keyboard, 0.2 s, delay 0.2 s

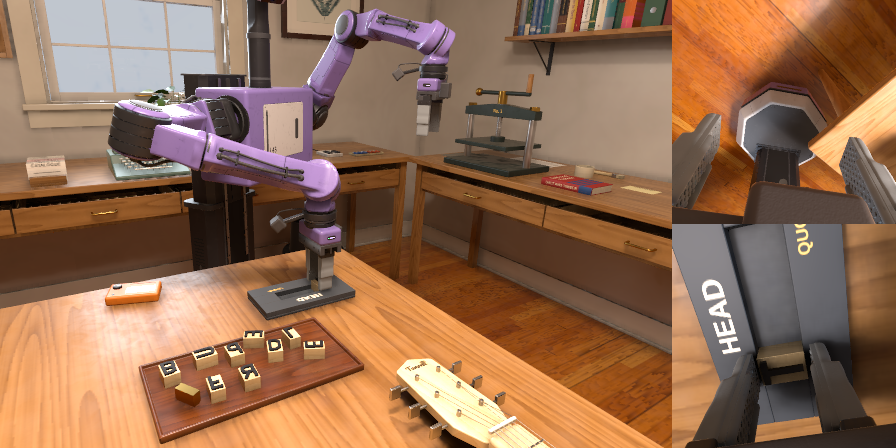R -27 408 865, 0 100 0, -51 0 86, 40. L 239 124 1166, 0 100 0, -45 0 -89, 94. Base. Camera 444, 1 31 95, 100 -2 0

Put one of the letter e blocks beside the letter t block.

R> a20 r16 s37 q12
